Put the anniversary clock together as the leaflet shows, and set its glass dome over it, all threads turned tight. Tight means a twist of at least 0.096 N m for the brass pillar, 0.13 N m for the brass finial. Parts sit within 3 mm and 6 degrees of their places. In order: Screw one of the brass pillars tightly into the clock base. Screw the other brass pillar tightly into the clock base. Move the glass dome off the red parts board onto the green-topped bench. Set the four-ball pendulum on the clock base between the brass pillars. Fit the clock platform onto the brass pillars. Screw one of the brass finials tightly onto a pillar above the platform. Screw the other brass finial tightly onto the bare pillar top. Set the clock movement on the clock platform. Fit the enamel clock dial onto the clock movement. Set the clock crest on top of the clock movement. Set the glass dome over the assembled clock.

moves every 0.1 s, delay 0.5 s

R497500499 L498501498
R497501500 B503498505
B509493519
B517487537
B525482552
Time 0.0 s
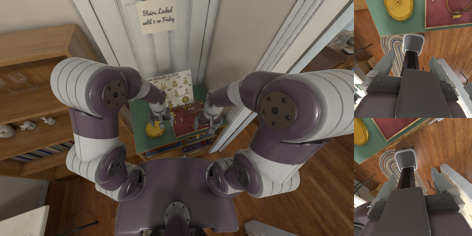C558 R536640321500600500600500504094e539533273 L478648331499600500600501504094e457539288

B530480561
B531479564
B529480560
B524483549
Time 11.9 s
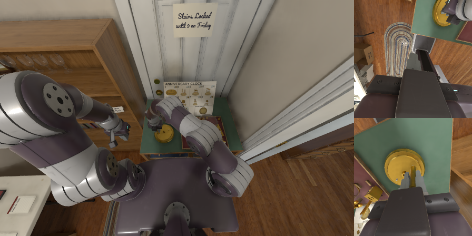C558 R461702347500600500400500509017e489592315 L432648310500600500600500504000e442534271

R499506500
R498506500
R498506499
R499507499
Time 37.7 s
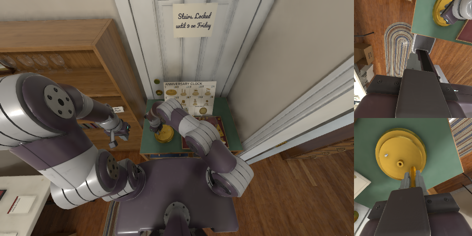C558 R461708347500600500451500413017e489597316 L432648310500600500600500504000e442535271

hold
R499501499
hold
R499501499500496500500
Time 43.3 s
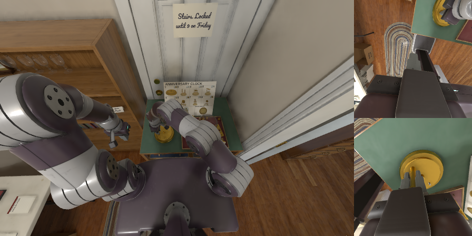C558 R461708347500600500541500591017e489598315 L432648310500600500600500504000e443535271

R498501499500556501500
R498501499500556501500
R498501499500556500500
R498501499500556500500
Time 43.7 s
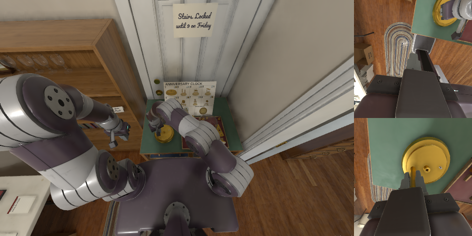C558 R461708347500600500591500541017e489597316 L432648310500600500600500504000e443535271

R498501500501556500500
R499501500501556500500
R499501500500556500500
R499500499500554500500
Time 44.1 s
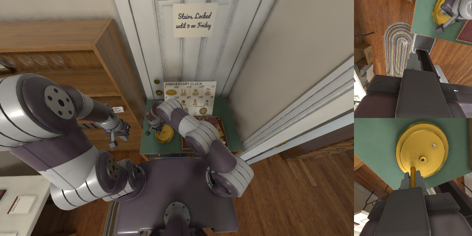C558 R461708347500600500587500451017e489597316 L432648310500600500600500504000e443535271

R498500499501544500500
R498501500501532500500
R498501499500520500500
R498501499500512500500
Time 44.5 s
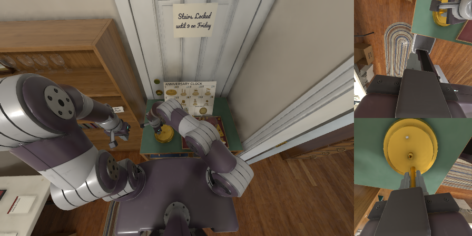C558 R461708347500600500523500403017e489598316 L432648310500600500600500504000e443535271

hold
hold
hold
R499500499500500500512
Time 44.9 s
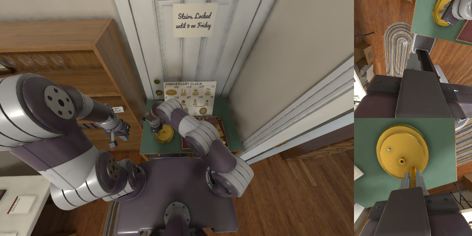C558 R461708347500600500476500403017e489598316 L432648310500600500600500504000e443535271

hold
hold
hold
hold
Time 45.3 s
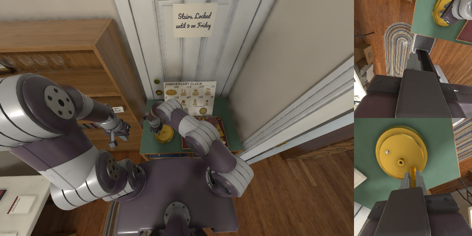C558 R461708347500600500469500405017e489598316 L432648310500600500600500504000e443535271

hold
R498492500
R498481500
R499467500
R501458500
R508457504500496500500
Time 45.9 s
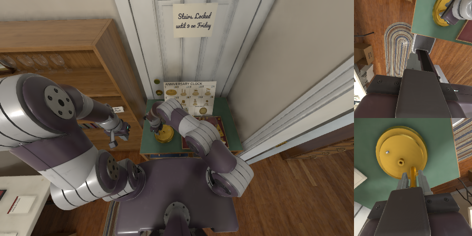C558 R461708347500600500469500405029e489597316 L432648310500600500600500504000e443535271

R517463508500490499503
R526476512499479499500
R534488516499468499505
R541497519500462499500
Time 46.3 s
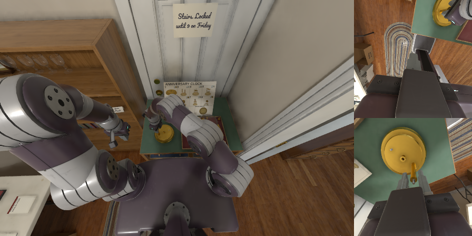C558 R462697347500600500469500405029e490590315 L432648310500600500600500504000e443535271

R545502521500461499500
R547505521500461499500
R547505522500461499505
R547505522500461499500
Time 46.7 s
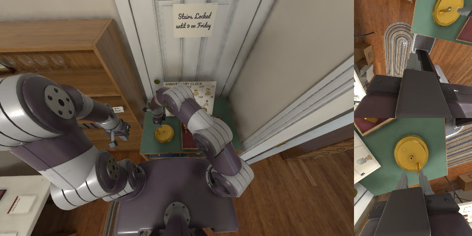C558 R470684352499600500491500400034e497577314 L432648310500600500600500504000e443535271

R547505521500462499500
R547504521500462499500
R546504521501461499504
R546506521501461499500
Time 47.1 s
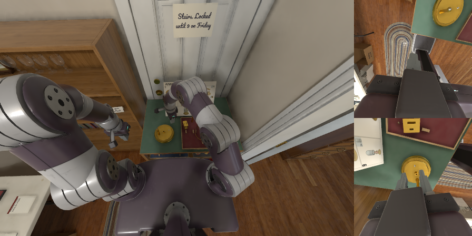C558 R492684363499600500553500415039e511575322 L432648310500600500600500504000e442535271

R543509520500463499500
R534518516500471499500
R524526510501481499500
R512526505501491499500
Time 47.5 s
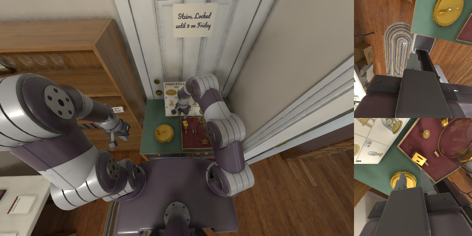C558 R510686371499600499588500452043e520576326 L432648310500600500600500504000e442535271

R503520501
R499512500
hold
hold
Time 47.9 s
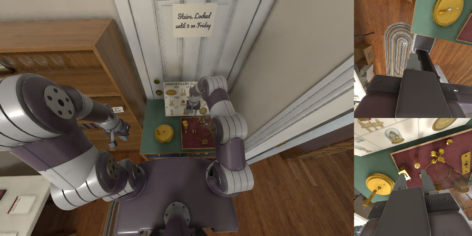C558 R527692379499600499600501498043e531582332 L432648310500600500600500504000e442535271

hold
hold
hold
hold
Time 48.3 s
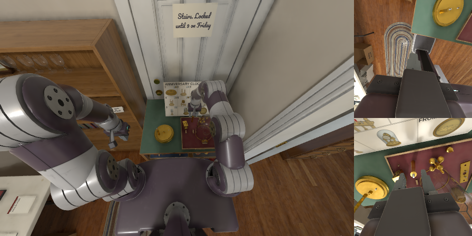C558 R529699381500600500600500503043e533589334 L432648309500600500600500504000e442535270

hold
hold
R498500498
hold
R499500498
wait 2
R499509499500499500489
R500519500501499500487
R500527500
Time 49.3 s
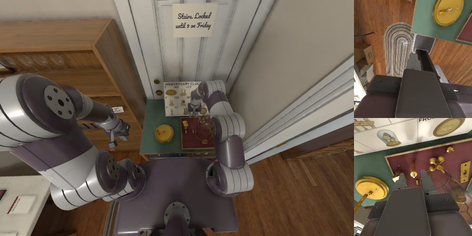C558 R529699380500600500600500502043e532589334 L432648310500600500600500504000e442535270

R499529499
R499524498500500499500
R499515498
R498507499
R498502499
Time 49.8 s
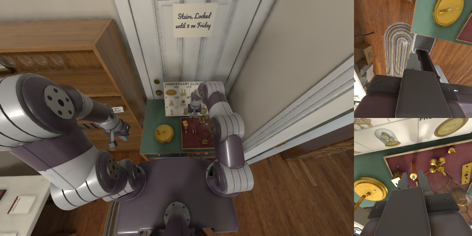C558 R529704381500600500600500503030e533594336 L432648310500600500600500504000e442535271

hold
R499500498500500500478
hold
hold
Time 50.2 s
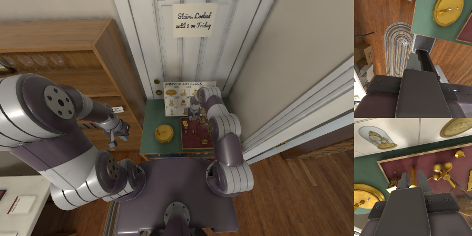C558 R529713381501600500600499503030e532601337 L432648309500600500600500504000e442535270

hold
hold
hold
R499492499
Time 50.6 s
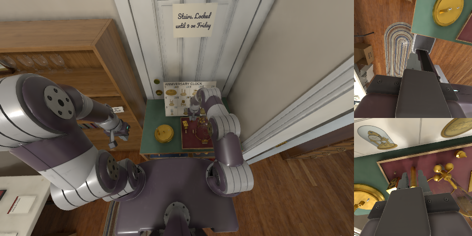C558 R529713381500600500600500503017e532601337 L432648310500600500600500504000e442535270

R499482499
R497469498
R495461496500499500500
R491464495500496500500
R487474492499491500500
R484483491499480499500
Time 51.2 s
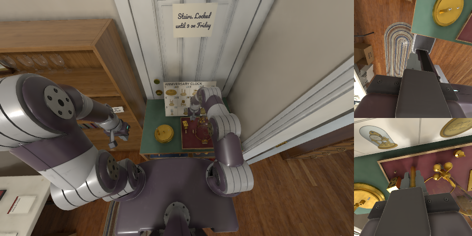C558 R529711381500600500600500503017e532600336 L432648309500600500600500504000e442535270

R483488492500469499500
R481492491500464500500
R479495488499463500500
R477498487499463500500
